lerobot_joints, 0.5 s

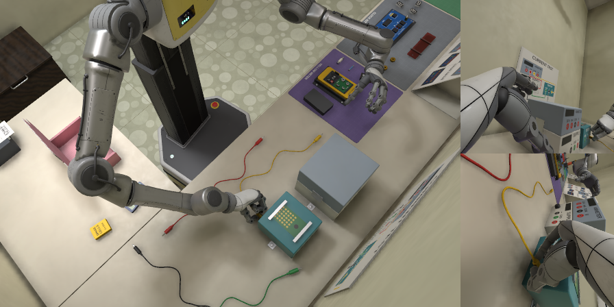R joints 25 63 -70 89 -26 5 32, 576 -321 31, 58 -9 -81, 14 99 0, 5, tips 17 35 122, 19 64 123, 7 49 68, -11 47 60. L joints 27 19 5 61 117 -76 -50, 652 156 166, -10 -95 -30, -68 29 -67, 104, tips 9 10 133, 25 -112 135, 6 -113 135, -11 -113 131. Torso joints 864. Camera 758 -590 1234, -30 30 -91, 81 59 -7
{"right_j1.pos": 24.5, "right_j2.pos": 63.4, "right_j3.pos": -69.8, "right_j4.pos": 88.8, "right_j5.pos": -26.3, "right_j6.pos": 4.6, "right_j7.pos": 32.0, "right_grip.pos": 5, "right_thumb_x.pos": 17.1, "right_thumb_y.pos": 35.0, "right_thumb_z.pos": 122.2, "right_index_x.pos": 18.9, "right_index_y.pos": 64.4, "right_index_z.pos": 123.1, "right_middle_x.pos": 7.3, "right_middle_y.pos": 48.7, "right_middle_z.pos": 67.6, "right_ring_x.pos": -11.1, "right_ring_y.pos": 47.1, "right_ring_z.pos": 60.5, "left_j1.pos": 26.6, "left_j2.pos": 19.4, "left_j3.pos": 4.7, "left_j4.pos": 60.9, "left_j5.pos": 116.8, "left_j6.pos": -76.4, "left_j7.pos": -50.1, "left_grip.pos": 100, "left_thumb_x.pos": 8.8, "left_thumb_y.pos": 9.9, "left_thumb_z.pos": 133.1, "left_index_x.pos": 24.9, "left_index_y.pos": -112.4, "left_index_z.pos": 134.9, "left_middle_x.pos": 6.5, "left_middle_y.pos": -112.6, "left_middle_z.pos": 135.3, "left_ring_x.pos": -11.4, "left_ring_y.pos": -113.2, "left_ring_z.pos": 131.3, "t1.pos": 863.9}

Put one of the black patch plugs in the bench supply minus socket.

{"right_j1.pos": 25.5, "right_j2.pos": 65.3, "right_j3.pos": -70.8, "right_j4.pos": 91.3, "right_j5.pos": -26.2, "right_j6.pos": 3.6, "right_j7.pos": 33.2, "right_grip.pos": 11, "right_thumb_x.pos": 16.2, "right_thumb_y.pos": 31.4, "right_thumb_z.pos": 122.2, "right_index_x.pos": 17.9, "right_index_y.pos": 70.5, "right_index_z.pos": 123.1, "right_middle_x.pos": 6.7, "right_middle_y.pos": 47.4, "right_middle_z.pos": 79.4, "right_ring_x.pos": -11.0, "right_ring_y.pos": 43.7, "right_ring_z.pos": 71.1, "left_j1.pos": 26.6, "left_j2.pos": 19.4, "left_j3.pos": 4.7, "left_j4.pos": 60.9, "left_j5.pos": 116.8, "left_j6.pos": -76.4, "left_j7.pos": -50.1, "left_grip.pos": 100, "left_thumb_x.pos": 8.8, "left_thumb_y.pos": 9.9, "left_thumb_z.pos": 133.1, "left_index_x.pos": 24.9, "left_index_y.pos": -112.5, "left_index_z.pos": 134.8, "left_middle_x.pos": 6.5, "left_middle_y.pos": -112.5, "left_middle_z.pos": 135.3, "left_ring_x.pos": -11.4, "left_ring_y.pos": -113.2, "left_ring_z.pos": 131.3, "t1.pos": 864.0}
